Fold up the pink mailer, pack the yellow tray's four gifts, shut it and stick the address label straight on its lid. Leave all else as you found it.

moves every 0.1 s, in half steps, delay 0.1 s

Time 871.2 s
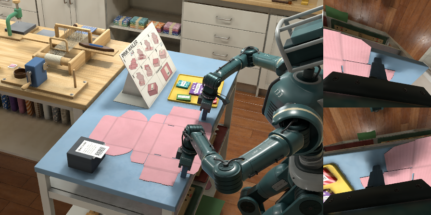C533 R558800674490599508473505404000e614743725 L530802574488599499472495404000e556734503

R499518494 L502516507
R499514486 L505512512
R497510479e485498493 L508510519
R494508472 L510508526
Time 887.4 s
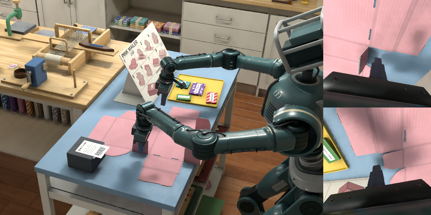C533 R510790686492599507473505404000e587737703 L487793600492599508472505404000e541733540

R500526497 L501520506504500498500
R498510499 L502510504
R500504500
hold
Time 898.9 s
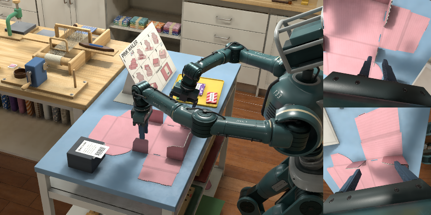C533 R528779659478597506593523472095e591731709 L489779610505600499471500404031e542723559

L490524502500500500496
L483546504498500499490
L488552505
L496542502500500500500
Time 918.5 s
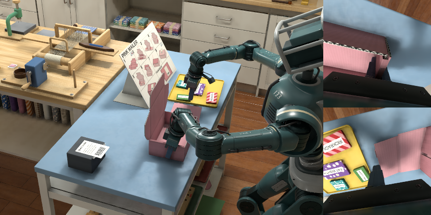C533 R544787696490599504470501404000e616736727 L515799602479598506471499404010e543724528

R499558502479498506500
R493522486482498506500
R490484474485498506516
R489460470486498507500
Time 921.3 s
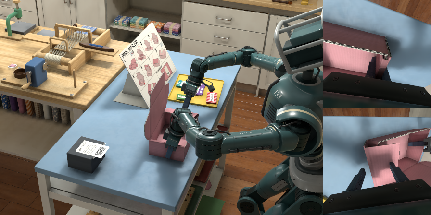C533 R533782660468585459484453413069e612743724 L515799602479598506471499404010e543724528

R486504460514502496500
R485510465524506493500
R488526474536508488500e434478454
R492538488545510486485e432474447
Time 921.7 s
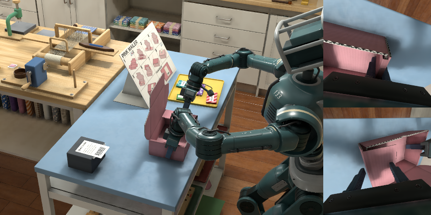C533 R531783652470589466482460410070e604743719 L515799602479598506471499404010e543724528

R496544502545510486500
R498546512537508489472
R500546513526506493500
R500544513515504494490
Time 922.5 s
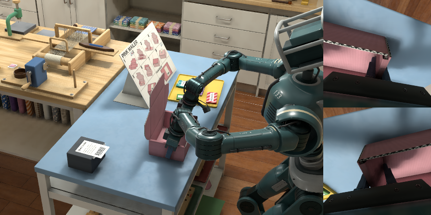C533 R531796655480598506471500404030e592740708 L515799602479598506471500404010e543724528

R501498514
R501498508501500498490
R499498504501500498491
R499500502
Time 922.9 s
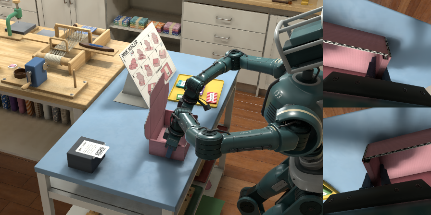C533 R532795657480598505471499404016e593740709 L515799602479598507470500404010e543724529

R498508499
R498518499501500498496
R498524499501500498496
R498530499
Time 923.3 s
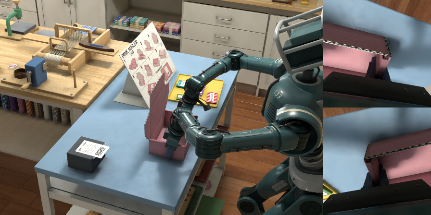C533 R532796657480598506471499404010e593740709 L515799602479598506470499404010e543724529

hold
R500526497
hold
L499516494
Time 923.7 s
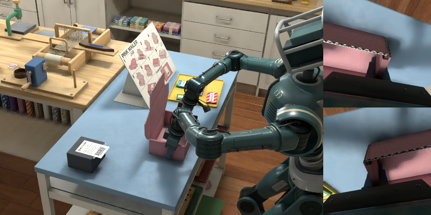C533 R532797658480598507471501404010e593741709 L515799602479598506471499404010e543724529

hold
R498516499 L497514497
R497512500498500499517 L497512500501500498518
R496512502 L497510500
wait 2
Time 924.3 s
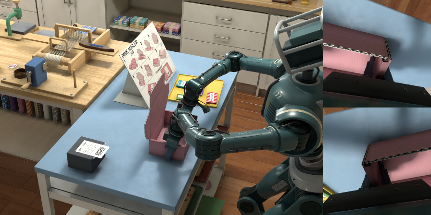C533 R531799658480598506471500404023e593742709 L515801602480598506471499404023e543724529

R501492498 L500492500
R499462502498500499500 L497462500500500497500
R496424502500500497500e493460502 L496426502498500496500
R496406502498500496500e490450500 L497408500498500496500
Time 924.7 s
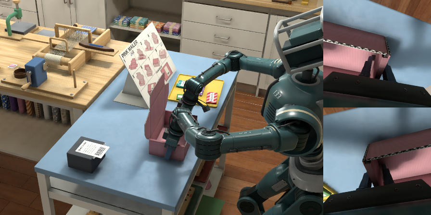C533 R531795658481598506471500404027e593740709 L515797602481598506471500404028e543723529

R497414500499500494485e486456491 L497412500497500495485
R494448501510502485500e475464474 L493446502485498493500
R493482499519502480500 L493482505472496493500
R493498499516502484500 L496502505478498495500
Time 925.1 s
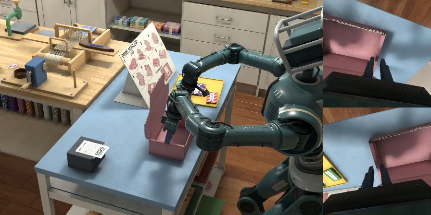C533 R530778658487599508470504405014e590731707 L514780603484599501471496404014e544714531

hold
R500500500500500500500 L501500498
R500502500500500500488 L501500498500500500488
R500502500500500500500
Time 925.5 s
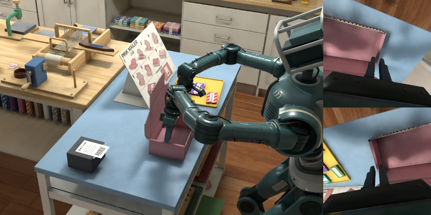C533 R530778658494599515470512405012e586729703 L513779603486599491472488405013e543714537

hold
hold
R500502500 L500504500
R500512500 L499514502
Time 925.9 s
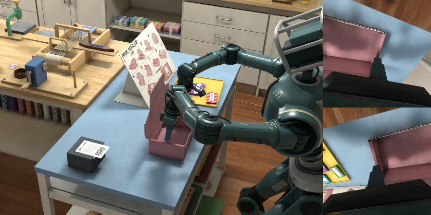C533 R530778658494599515470512405000e586729703 L513779603486599491472488405000e543714537

R500524500 L500524500
R500528500 L500526500
R500526500 L498526499
R499526502 L498528499
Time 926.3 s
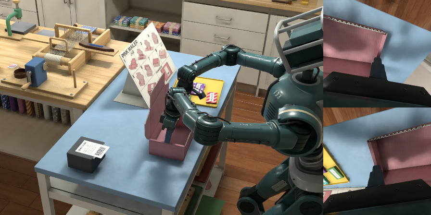C533 R530781658493599515470512405000e586731703 L513782603486599492472488405000e542715537

hold
R500524503
hold
hold
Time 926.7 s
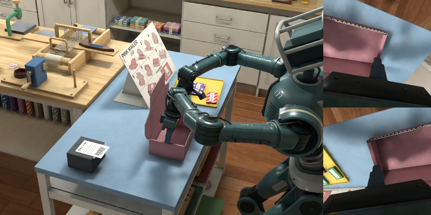C533 R530781658492599515470512405000e586731703 L513782603486599492472488405000e542715537

R500504503498500499500 L498508496500500497500e502494494
R504484508494500498510 L498492496503500497500
R517460530484498500500 L499484494513502497500
R532446555477498502538 L499482492520502498500
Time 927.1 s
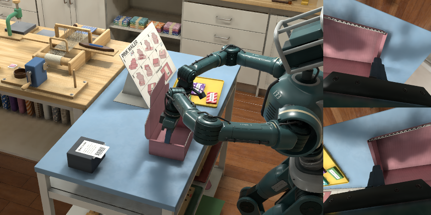C533 R530780659494599513470510405002e587731704 L513782603487599492472489405000e543714536

R540464584485498503500 L499488492521502497500
R539490607496500502540 L499490492521502497500
R537502616500502503540e580494563 L499490489521502497500
R534500616502500504540 L500488487520504498500
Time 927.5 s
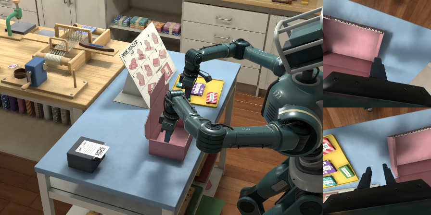C533 R538773676491600502471500404037e602730719 L513779601490599508470504405000e544716527

R527498618502500507539 L501488486518504497500
R517502620502502507538 L503488484519502495500
R506502622504502508500 L504488480521502497500
R496500621504502508500 L505484475521504497510
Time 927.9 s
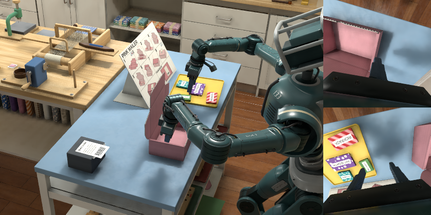C533 R544773702487599503470499405073e619730729 L513776598492597523469519407000e548718517

R489500620505502509500 L504484473519504495508
R485502622504502511500e526496509 L504484473519504495508
R481502624504502511500e515496504 L504484473519504495500
R482504617504502511500e502498501 L504482473518502497500
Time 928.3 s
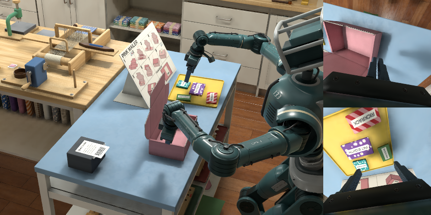C533 R542773728480598506469499405093e627730732 L514773593496593537467534412009e553721506

R486522579504502508500 L506484474518502497500
R493536543 L505486478515502497500
R495534519503500503500 L503492484510502498500
R497522510 L502496491507502498500
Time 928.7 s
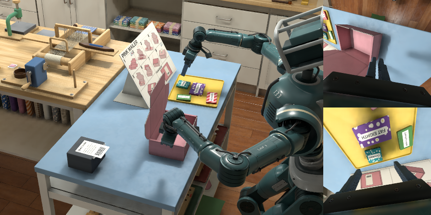C533 R540777747475596508468499405093e628731732 L515769587499587550467546418009e559723498

R499510504 L501498496
hold
hold
hold
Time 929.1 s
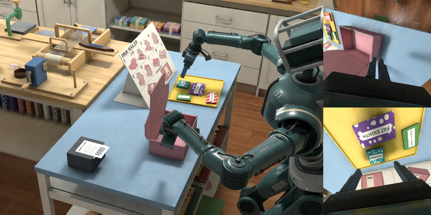C533 R540780748474596509468500405093e628732732 L515768586500585552466549420009e560724496

R499532502500502500494
R496562505500504500500
R496568505
R499558502500502500500
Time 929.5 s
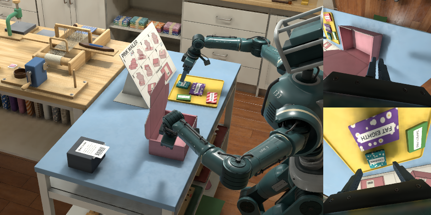C533 R539788749474596509467500406087e627734732 L515768586500585552466549420009e560724497

R500550500
R500544500
R500526500
hold
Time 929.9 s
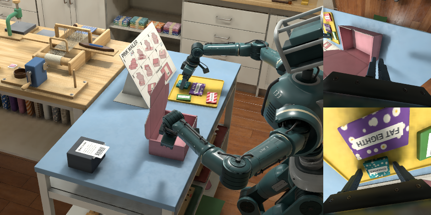C533 R539798749474596509466500406087e627738731 L515768586500585552466549420009e560724497

R500502500
R500502500500500500462
hold
hold
hold
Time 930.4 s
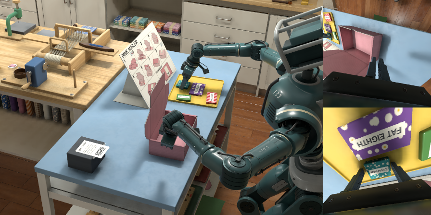C533 R539798749474596510466501406073e627738731 L515768586500585552466549420009e560724497

hold
hold
hold
hold
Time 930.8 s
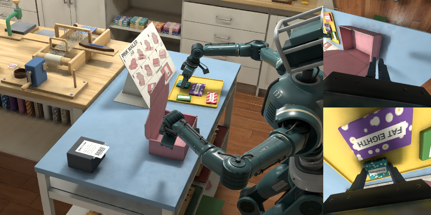C533 R539798749474596510466501406058e627738731 L515768586500585552466549420009e560724497

R500462497
R502424488e508472506
R505420460e512470507
R511440426500498500500e515478507
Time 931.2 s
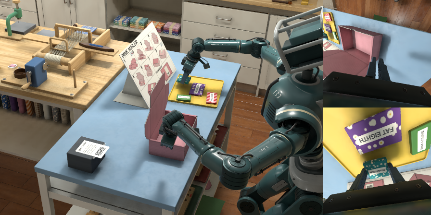C533 R539788747474596510466500406058e627735732 L515768586500585552466549420009e560724497

R513456402500496500500e513482506
R516464389
R514468382498498499500
R511470380498496499500
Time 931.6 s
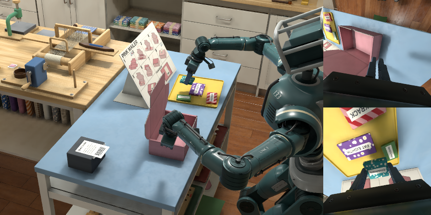C533 R542779725473596510468500405058e630731733 L515768586500585552466549420009e560724497

R504474379
R498478379
R490484380498498499500
R481488381e426492467
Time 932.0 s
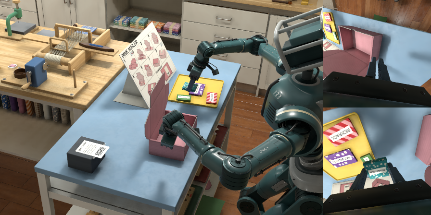C533 R542773699474596509469500405058e623731731 L515768586500585552466549420009e560724497

R474492380500498500500
R468496381
R464498380
R463498381
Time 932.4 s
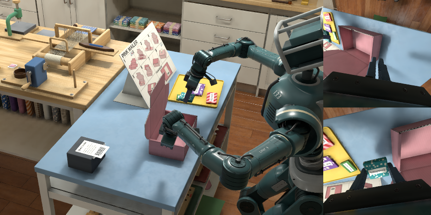C533 R536772673474596509470500405058e605730722 L515768586500585552466549420009e560724497

R462500383e420492421
R463500381499498502500
R463500381
R463502384
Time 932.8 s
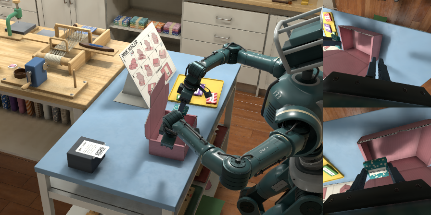C533 R528772647474596508471500404058e587729705 L515768586500585552466549420009e560724497

R465508391
R469520405
R477548437
R484574466e491528467
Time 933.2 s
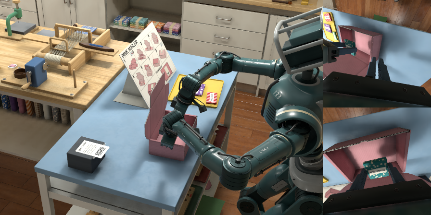C533 R520775624474596508471500404058e576730684 L515768586500585552466549420009e560724497

R490586487
R495582496
R498564499
R500544500
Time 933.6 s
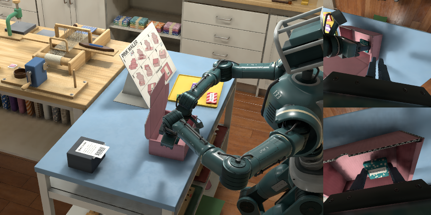C533 R518793622474596508471500404058e576738679 L515768586500585552466549420009e560724497

R500526500
R500516500
hold
hold
